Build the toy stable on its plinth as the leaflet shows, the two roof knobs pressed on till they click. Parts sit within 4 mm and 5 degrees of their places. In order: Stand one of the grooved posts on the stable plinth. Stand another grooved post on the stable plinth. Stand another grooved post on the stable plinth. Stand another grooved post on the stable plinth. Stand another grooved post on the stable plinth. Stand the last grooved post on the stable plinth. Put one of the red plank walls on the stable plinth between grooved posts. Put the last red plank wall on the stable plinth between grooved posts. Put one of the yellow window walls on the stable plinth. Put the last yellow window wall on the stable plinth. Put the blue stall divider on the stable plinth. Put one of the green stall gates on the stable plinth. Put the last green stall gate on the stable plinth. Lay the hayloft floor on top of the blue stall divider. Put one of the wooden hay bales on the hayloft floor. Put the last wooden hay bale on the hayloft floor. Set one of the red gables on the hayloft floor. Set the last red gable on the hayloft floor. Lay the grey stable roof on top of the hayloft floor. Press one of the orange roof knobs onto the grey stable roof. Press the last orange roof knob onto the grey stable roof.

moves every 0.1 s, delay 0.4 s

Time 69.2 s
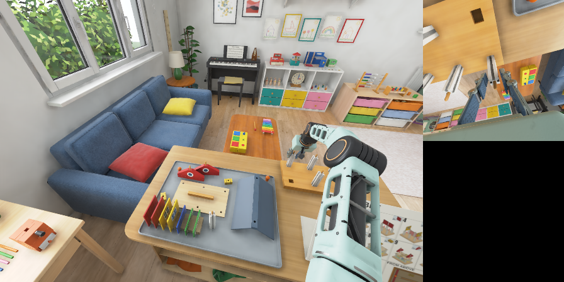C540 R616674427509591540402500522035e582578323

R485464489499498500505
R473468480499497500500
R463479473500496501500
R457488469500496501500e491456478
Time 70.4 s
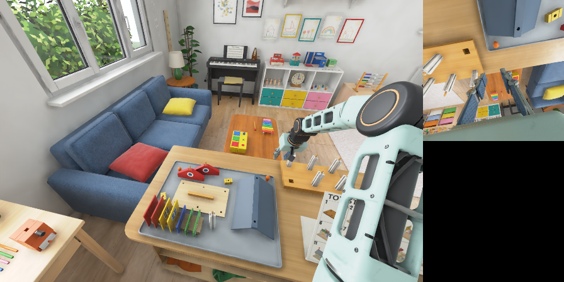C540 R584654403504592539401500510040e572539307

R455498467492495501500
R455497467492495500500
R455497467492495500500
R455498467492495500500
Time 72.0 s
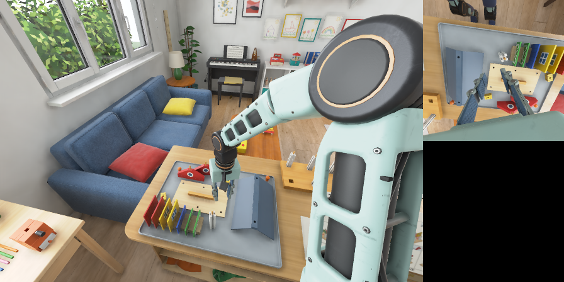C540 R505651345500600501402500481040e538519293

R499510499
hold
hold
hold
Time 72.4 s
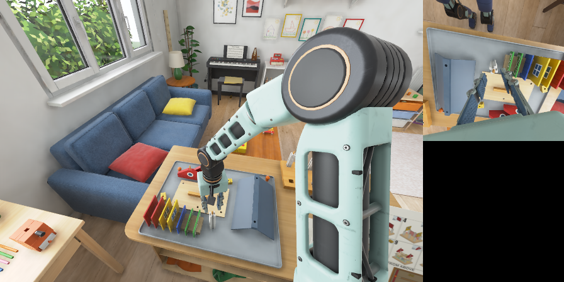C540 R497660339500600499402500479040e532521297

hold
hold
hold
hold
R500499500
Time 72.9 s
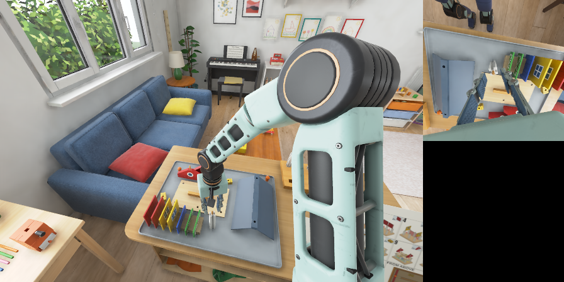C540 R497662339500600500402500479040e531523299

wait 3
R500505501500499500500
R501511501500498500500
R501517501
R501521500
R500522500
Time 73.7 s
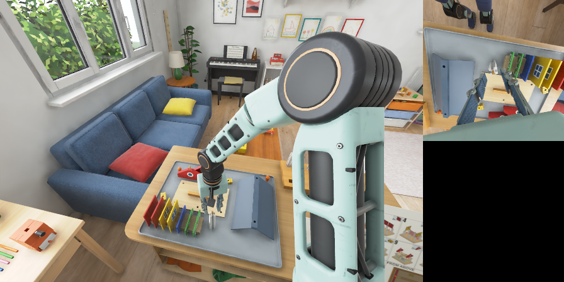C540 R497661339500600500402500479040e531522298

R500520500
R500515500
R500509499
R500504500
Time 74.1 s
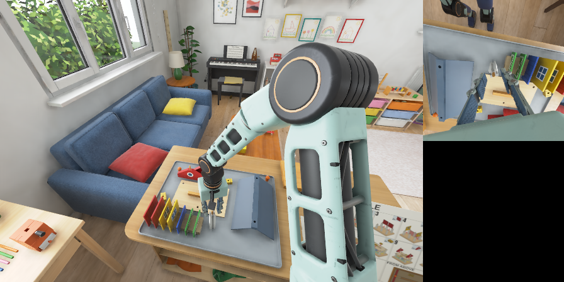C540 R498668340500600499403500477040e530526303

hold
R500500500
R500500499500500500474
hold
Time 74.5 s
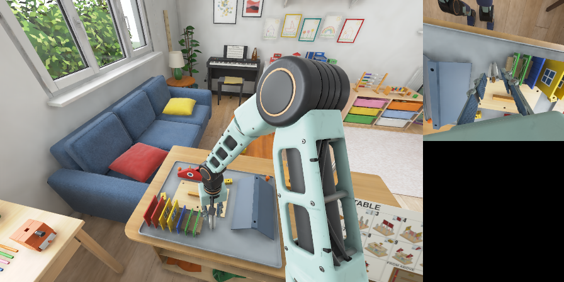C540 R498675340500600499403500477040e527530307

hold
hold
hold
hold
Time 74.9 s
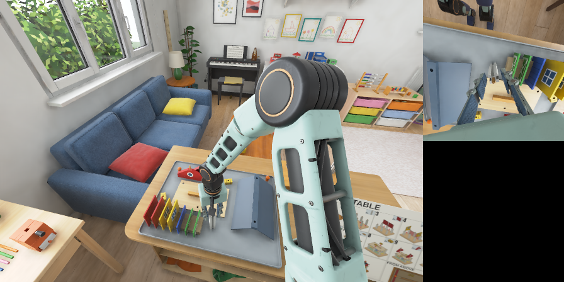C540 R498675340500600499403500477040e527530308

hold
hold
R500492501
R501484501
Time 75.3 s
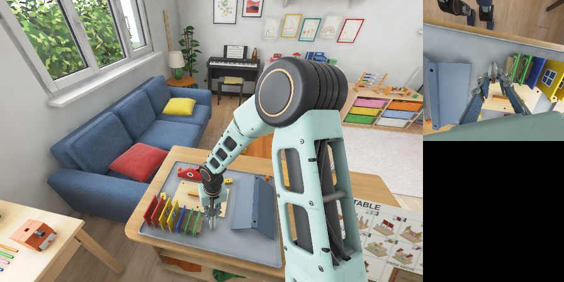C540 R498675340500600499403500477023e527530307

R505472502
R511464506500501500500
R521463512500502500500
R531469517500504500500
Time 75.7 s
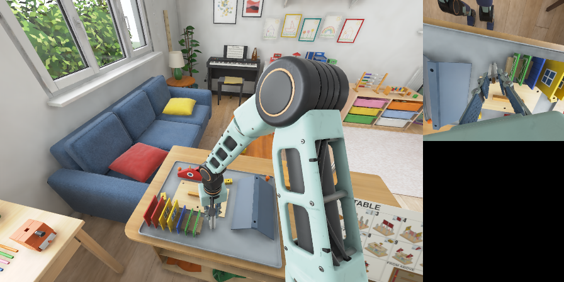C540 R498674340500600500403500477023e528529307

R540477522500505500500
R544486524500505500500e525499497
R547492526500505500500
R548496526500505500500
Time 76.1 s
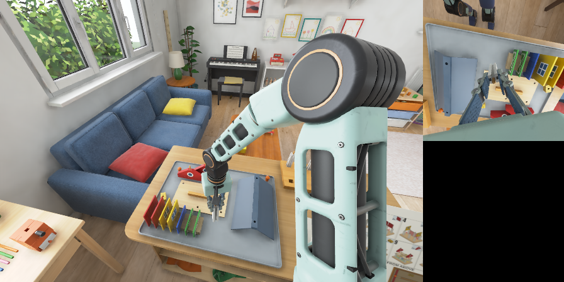C540 R503660343500600500402500478023e534522298

R548498526500506500500
R547499525500506500500
R548499526500506499500
R548499526501506499500
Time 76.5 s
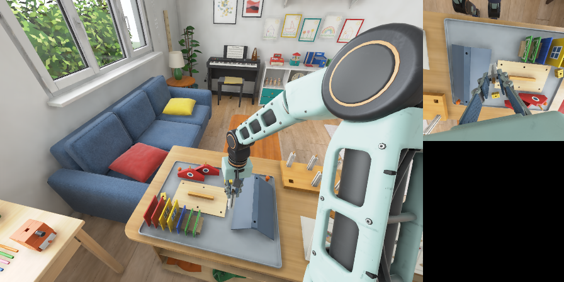C540 R521653352500600500401500486023e545521295

R548499526501506499500
R548499525501505499500
R548499526500505500500
R548499526500506500500
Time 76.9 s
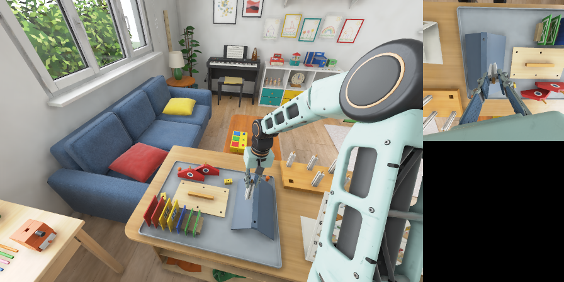C540 R542652364499600499400499495023e554525299

R548499526501506499500
R547499526501505499500
R548499526501505499500
R547500526501506499500
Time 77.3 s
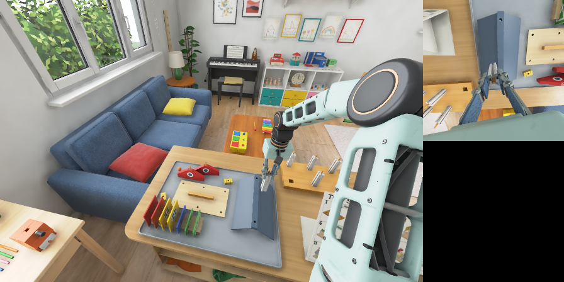C540 R563651375499600499400499503023e562531304

R548504526501506499500
R546509525501505500500
R540518522500505500500
R533526518500504499500
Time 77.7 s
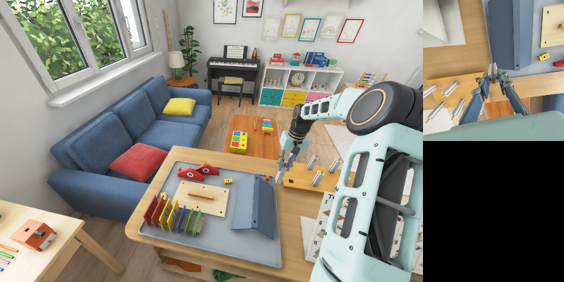C540 R584651386499600499401500511023e570541310

R520529512
R509528506
R503521503
R500512501
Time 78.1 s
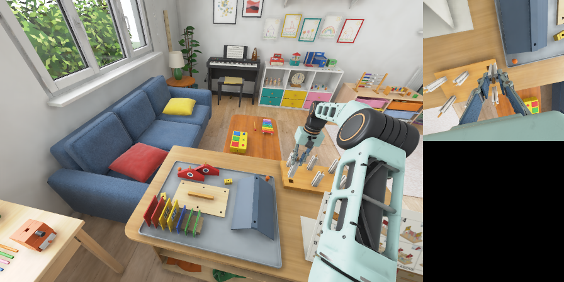C540 R604655396499600499402499520023e578559318

R499506500501501500500
R500502500
R501499500500500500500
hold
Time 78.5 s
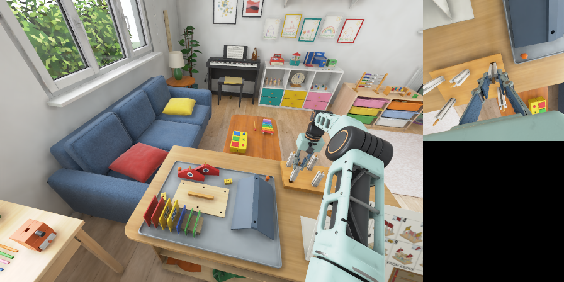C540 R610666399500600499402500521023e580571322

R499500500
hold
hold
hold
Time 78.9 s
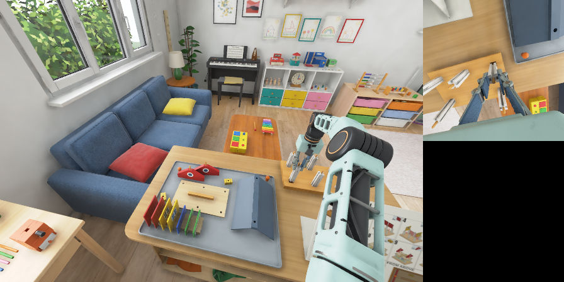C540 R610668400500600500402500522023e580571322

R500501499
R500502499500499500500
R500503499
R500505500
R500506500
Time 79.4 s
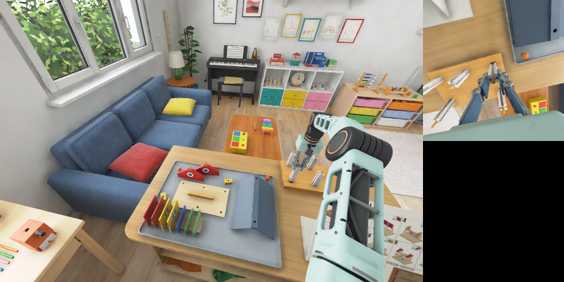C540 R610668400500600500402500522023e580571322

R500505500
R500505500
R500505500
R500505500
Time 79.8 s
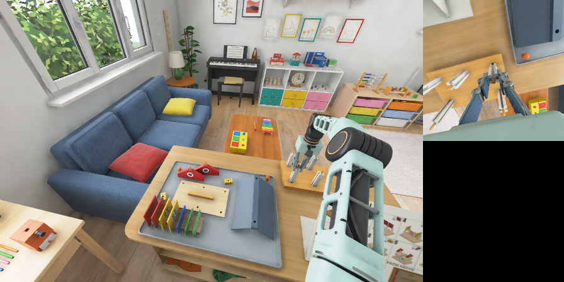C540 R610669399500600500402500521023e580571322

R500505500
R500505500
R500505500
R500504500
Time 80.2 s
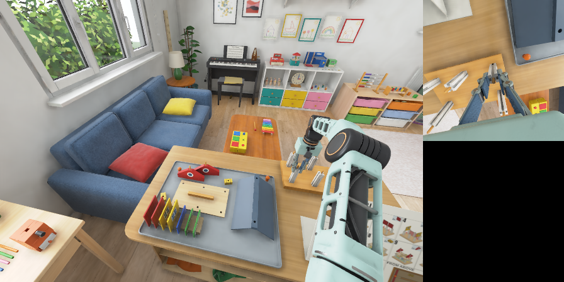C540 R610672399500600500402500521023e580572322

hold
hold
R500502500500500500512
hold
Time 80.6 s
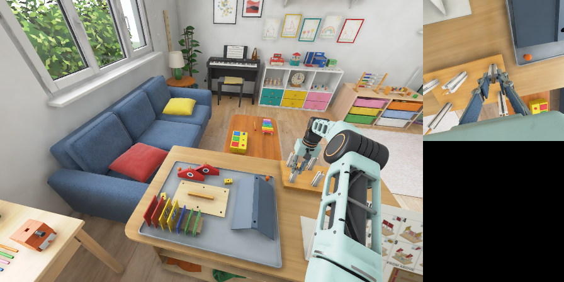C540 R610674399500600500402500521023e580573323

hold
hold
R500495500
R500489500
R498478500
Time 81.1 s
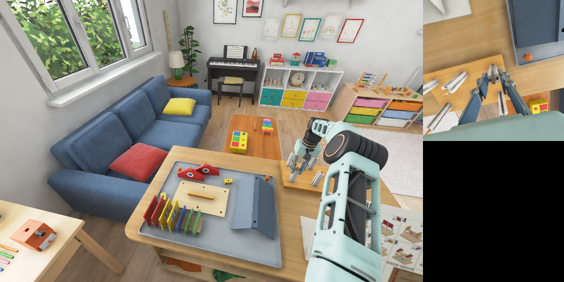C540 R610674399500600500402500521034e580574323

R493466498e499478492
R484461496500500500485
R473465493
R461474491
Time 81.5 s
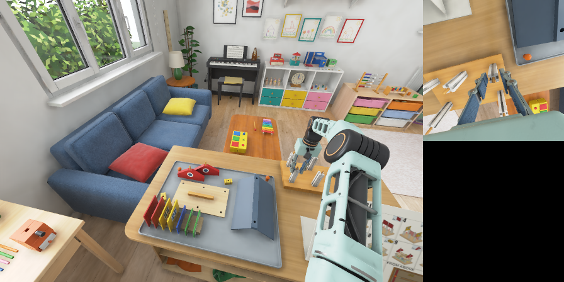C540 R610672399500600500402500521035e580572322

R453483488
R450491486
R449497486
R448500486
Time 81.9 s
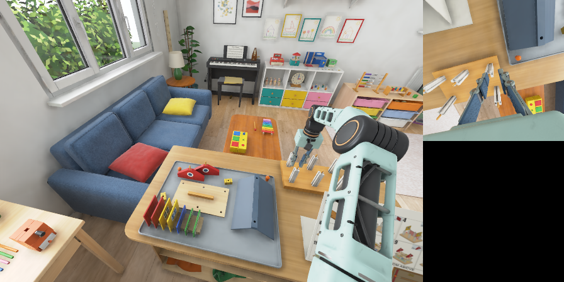C540 R603657397500600500402500521022e577559318

R448501487
R447502487
R448502486
R448502486
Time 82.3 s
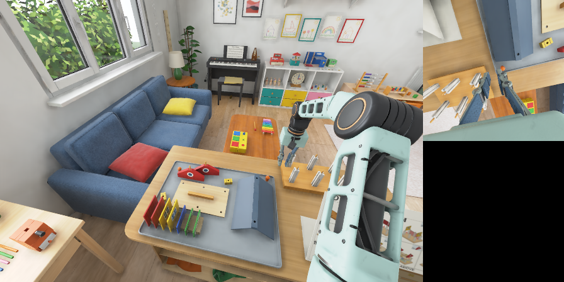C540 R582652392500600500402500521020e568545314

R449502486
R448502486
R448501487e481493498
R448502487
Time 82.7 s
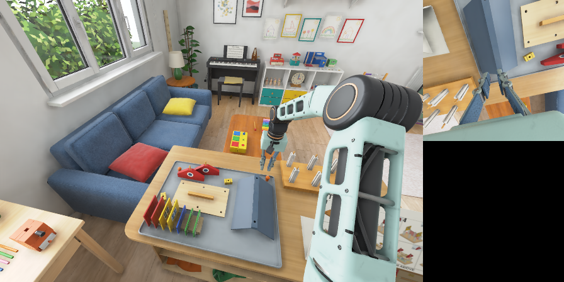C540 R559653386500600500402500521020e558537311

R448502487
R449502486
R448502486
R448502486
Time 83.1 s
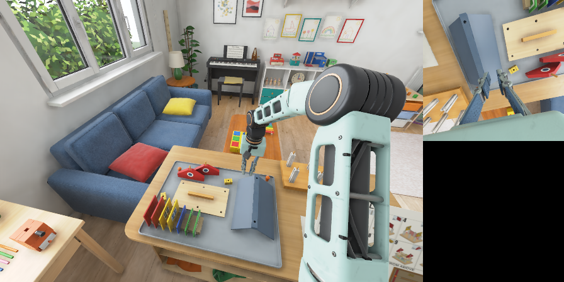C540 R536654380500600500402500521020e548533310

R448502487
R448502486
R448502486500500500500
R448502487
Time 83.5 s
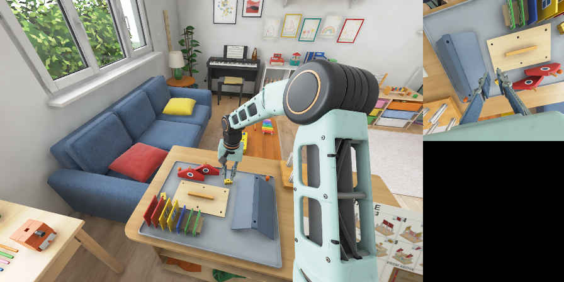C540 R513655374500600500402500521020e538531310

R449503487
R449503487
R448502487e475509502
R448502486e475511502
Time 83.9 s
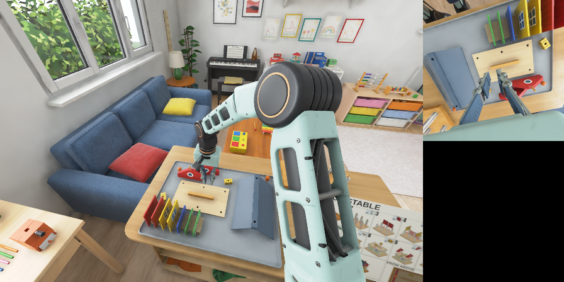C540 R490656368500600500402500521020e526532310

R449502487
R447503486
R447503486
R450507487
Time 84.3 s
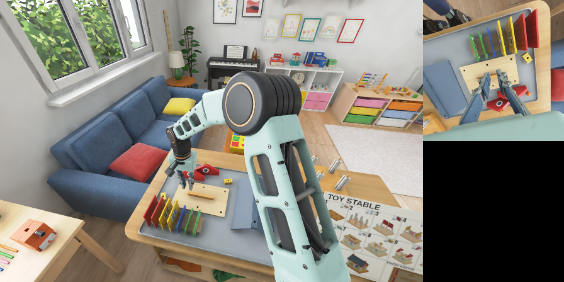C540 R467657363500600500402500521020e514535310

R453512488500501500500
R463519491
R477525494
R490524497
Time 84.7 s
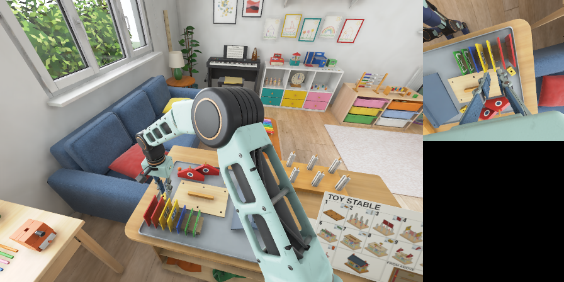C540 R445658357500600500402500521020e501541310

R496517499
R499509500
hold
hold
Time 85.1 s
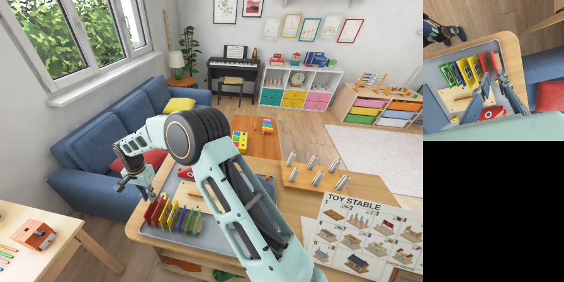C540 R429666353501600499402501522020e490551310

hold
R500504499500500500497
R499510498
R499516498
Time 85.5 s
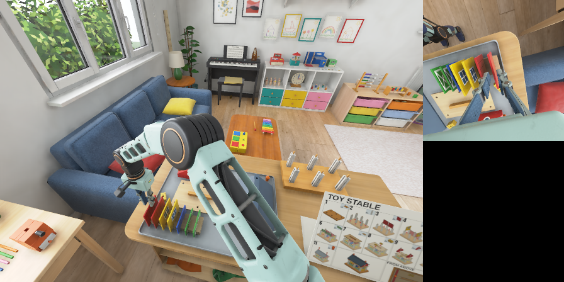C540 R427671352500600500402500522020e488553311

R500518500
R500514500
R500509500
hold
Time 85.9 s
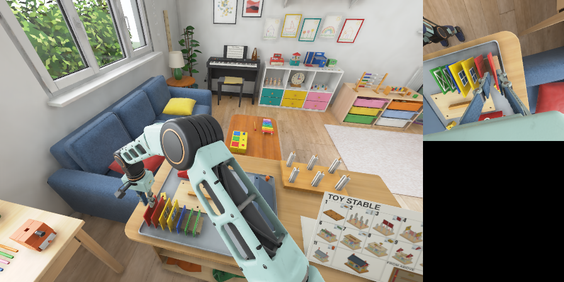C540 R427672352500600500402500522017e487554311

hold
R500500500
R500500500500500500483
hold
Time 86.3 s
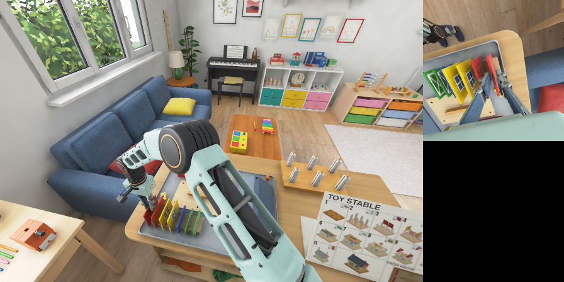C540 R427679352500600500402500522017e486558312

hold
hold
hold
hold
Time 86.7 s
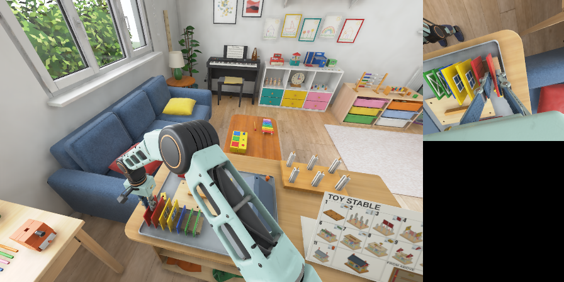C540 R427679352500600500402500522010e486558312

hold
hold
R500492500
R500483500
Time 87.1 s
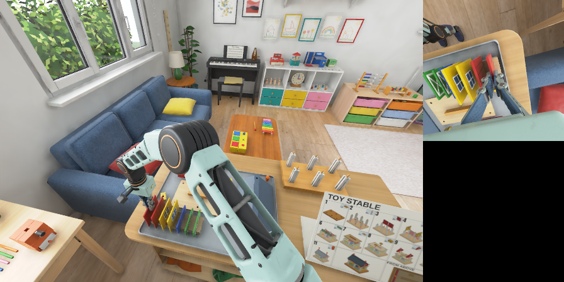C540 R427679352500600500402500522004e486558312

R500470500
R501459501
R505452502e516475493
R512453503
R524459506
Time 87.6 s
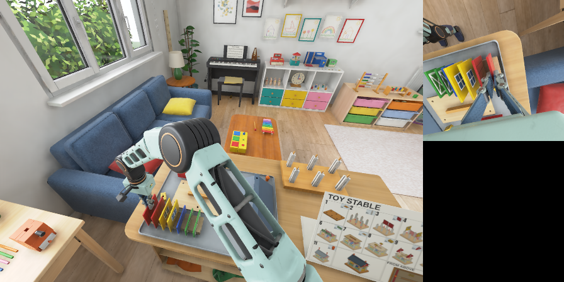C540 R427675352500600500402500522004e486556311

R535466509
R545474512
R551482513
R553489513
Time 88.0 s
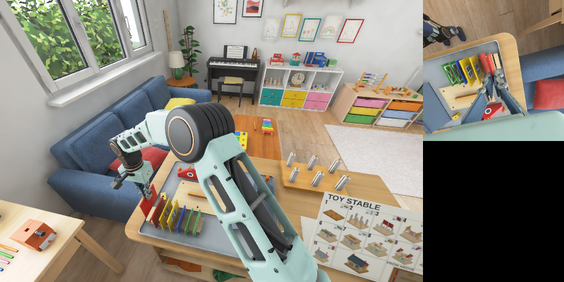C540 R430656353500600500402500522004e493545308

R553493513
R553495513
R554495514500500500500
R554495514
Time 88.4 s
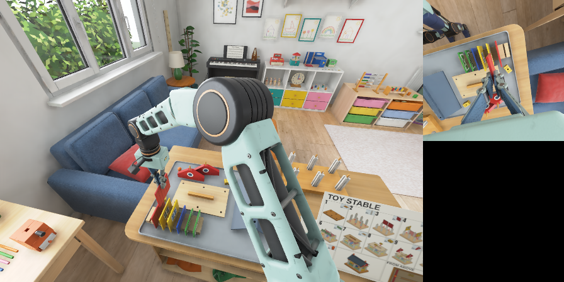C540 R451644358500600500402500522004e509532305

R555496514
R553496513
R553495513
R554495514e526497499
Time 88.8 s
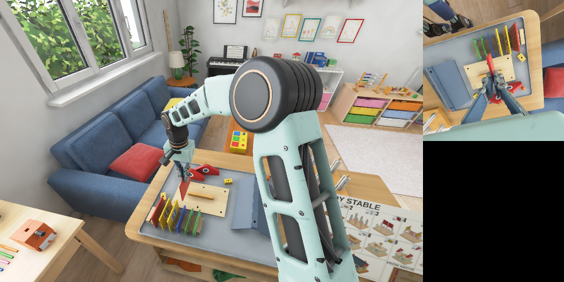C540 R472642363500600500402499522004e519528303

R554496514
R554496514
R553495513
R554495513
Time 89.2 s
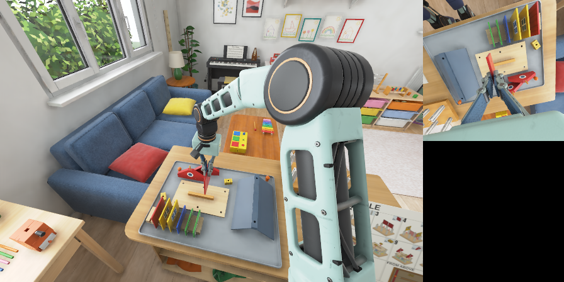C540 R499639369500600500402500522004e533525302

R554496514
R554496514
R555495514
R554495514
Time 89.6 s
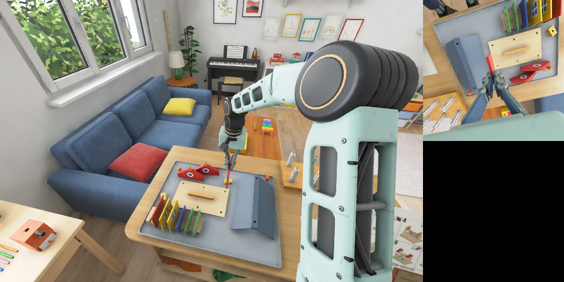C540 R519638375500600500402500522004e540525301

R554496513
R554496514
R554496514
R554496514500501500500
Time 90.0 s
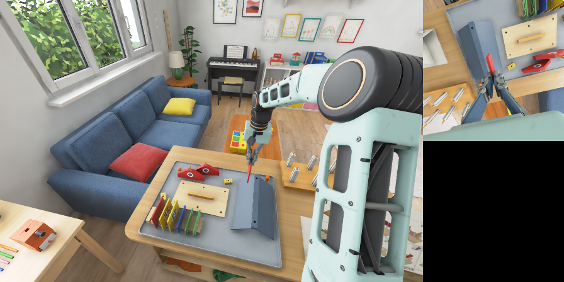C540 R543636381500600500402500522004e549527303

R554496514
R553496513
R554496513
R553500514
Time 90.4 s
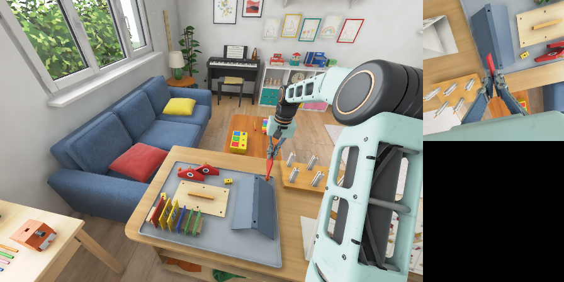C540 R567634386500600500402500522004e558532306

R550505513
R538513510
R525519506
R512518504
